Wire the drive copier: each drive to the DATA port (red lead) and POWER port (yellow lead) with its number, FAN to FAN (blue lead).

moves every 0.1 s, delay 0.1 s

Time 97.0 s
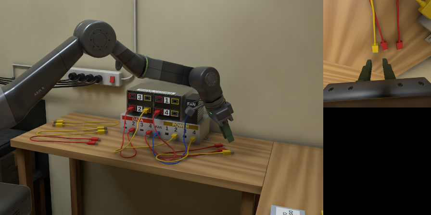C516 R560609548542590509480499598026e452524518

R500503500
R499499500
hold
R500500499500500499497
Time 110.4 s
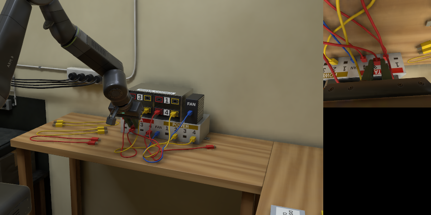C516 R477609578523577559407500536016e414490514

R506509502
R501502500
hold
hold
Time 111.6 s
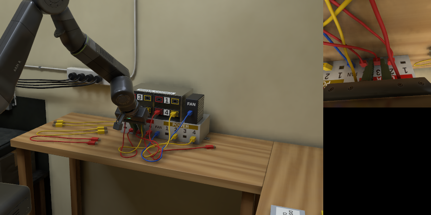C516 R482615584522578558407499536016e419495519

hold
hold
R502500507502500500500
R503501510503500499500
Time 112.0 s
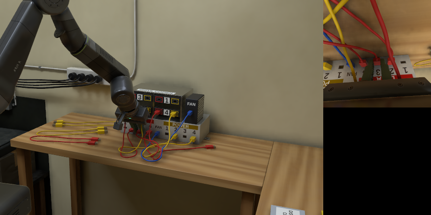C516 R482615584522578558407500536016e419495520

R503501511
R503502509502500499500
hold
R503502510
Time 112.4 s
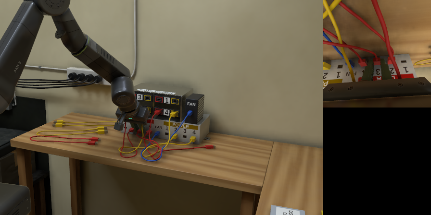C516 R482615585522577560407500535016e420496520

hold
hold
R501500504500500500500
R499499499499500500500
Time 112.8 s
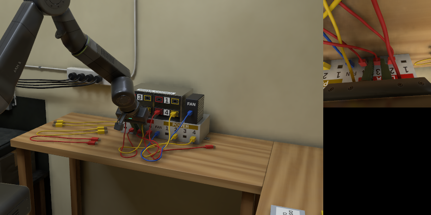C516 R482615585522578559406499535016e420495520

R499499498499500500500
R499499499500500500510
hold
hold
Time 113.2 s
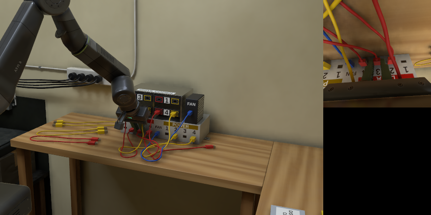C516 R482615585522578559406500535016e419495520

hold
hold
hold
hold
hold
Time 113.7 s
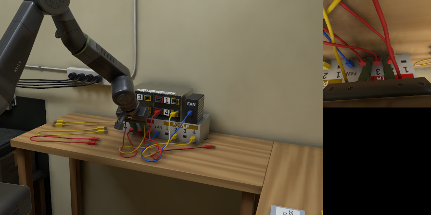C516 R482615585522578559406500535026e419495520

R497487493
R494474487
R492461480499501500500
R490456476498501501500
R488454473496502501500
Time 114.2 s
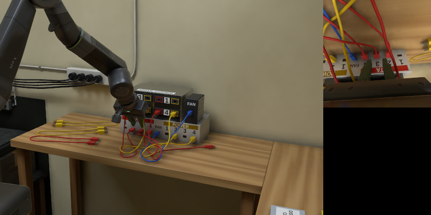C516 R480606580522578558407500536026e413489514

R484458470493505502500
R477467469490510504500
R472477470489516505500
R471491480493521503500
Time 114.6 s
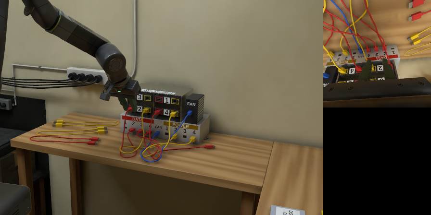C516 R473588568523584549410499543026e398480501

R473502492497524501500
R477509499500525500500
R480511503502523498500
R482511504503521497500
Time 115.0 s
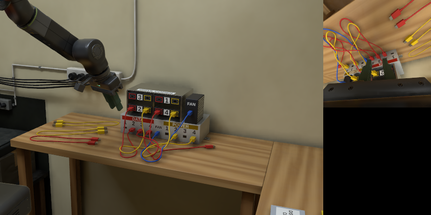C516 R461588564536588533432500573026e387477499

R483511505503521497500
R484512506503521497500
R484513506503521497500
R483514507503522496500
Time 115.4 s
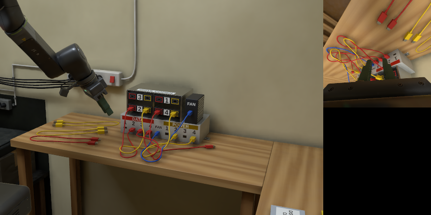C516 R454593566547585524454500589026e387478503

R481517508502525494500
R479520509502528494500
R479523509502528494500
R481525508501525495500
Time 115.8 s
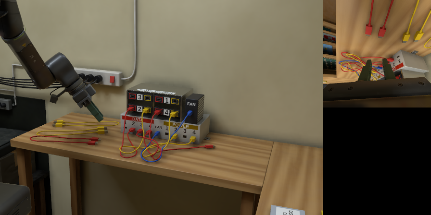C516 R447600570559580507488500599026e386482516

R486525505501518496500
R492521503500511498500
R497511500500505499500
hold
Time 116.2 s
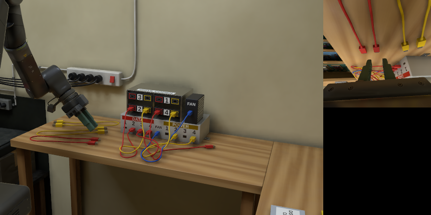C516 R441610573564577490516500599026e384490532

hold
hold
hold
hold
hold
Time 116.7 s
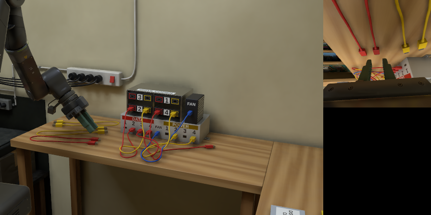C516 R441611573564576489517500599026e384491533

hold
R501508500500498501500
R501517500500496502500
R500520499
R499516499
R499509499500499500500
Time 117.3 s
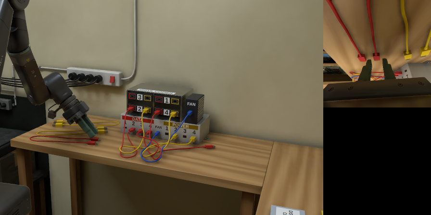C516 R441617573563578491513500599026e386493536

hold
hold
R500499500501500500474
hold
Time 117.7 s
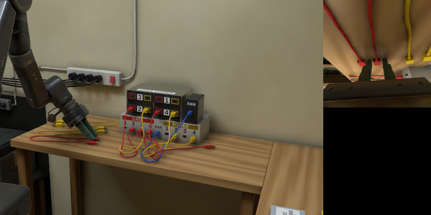C516 R441619573563578492513500599026e387494538

R500499499500500500500
hold
hold
hold
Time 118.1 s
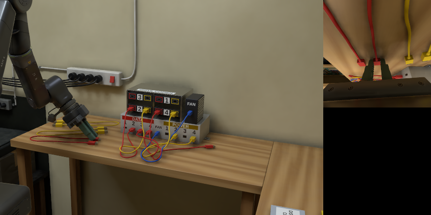C516 R441619573563578492513500599016e387494538

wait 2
R500487499
R500473500500499500500
R503461502500496502500
R508457505500491503500
R516465511500483506500
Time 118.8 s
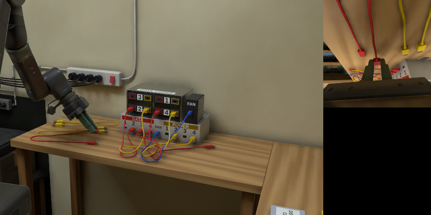C516 R441610574562578494510500600016e385489530

R522479516499476508500
R525493519498472509500
R524502518498471508500
R521507514498470505500
